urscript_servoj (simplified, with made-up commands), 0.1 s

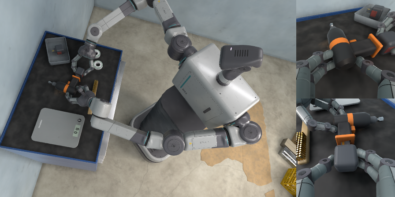R joints 88 110 -108 107 -39 33 -165, 469 -503 28, 66 42 -62, 54 -84 0, 35, tips 0 -26 144, 12 27 146, -12 27 146. L joints 71 -23 -74 35 -93 33 -127, 558 -418 26, 21 -81 -54, -97 -25 0, 39, tips 0 28 144, 12 -32 146, -12 -26 146. Torso joints 281. Camera 704 28 1142, -38 -16 -91, -78 58 23
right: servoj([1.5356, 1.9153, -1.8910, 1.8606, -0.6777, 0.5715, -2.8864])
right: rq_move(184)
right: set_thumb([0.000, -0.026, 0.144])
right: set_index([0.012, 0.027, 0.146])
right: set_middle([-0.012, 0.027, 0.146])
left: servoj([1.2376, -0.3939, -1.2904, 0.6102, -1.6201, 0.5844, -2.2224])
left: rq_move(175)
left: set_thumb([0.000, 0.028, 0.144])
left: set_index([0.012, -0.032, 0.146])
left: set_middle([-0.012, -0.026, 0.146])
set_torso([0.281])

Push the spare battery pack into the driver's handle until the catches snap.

right: servoj([1.5462, 1.8928, -1.8949, 1.8338, -0.6655, 0.6001, -2.9191])
right: rq_move(213)
right: set_thumb([0.000, 0.014, 0.122])
right: set_index([0.012, -0.007, 0.132])
right: set_middle([-0.012, -0.008, 0.131])
left: servoj([1.2380, -0.3967, -1.2893, 0.6054, -1.6187, 0.5847, -2.2214])
left: rq_move(206)
left: set_thumb([0.000, -0.013, 0.122])
left: set_index([0.012, 0.005, 0.132])
left: set_middle([-0.012, 0.005, 0.133])
